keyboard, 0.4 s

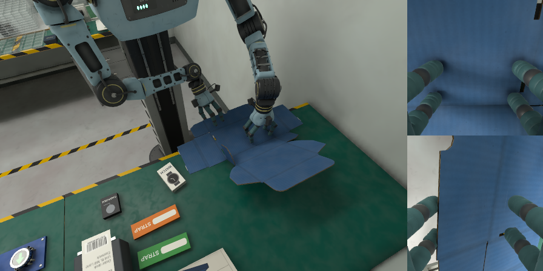R 15 636 574, 40 82 -42, 45 -57 -69, 62, tips 19 -39 131, 19 39 131, -19 39 131, -19 -41 131. L 197 641 493, 4 100 -7, 92 -1 39, 64, tips 19 42 131, 19 -38 130, -19 -43 131, -19 43 131. Base. Camera 659, -4 79 61, 100 5 0

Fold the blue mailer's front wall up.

R> d13 r43 s28 i1 j1 x1 thumb 0 1 0 ring 0 1 0 L> r1 z18 thumb -1 1 0 index 0 -4 0
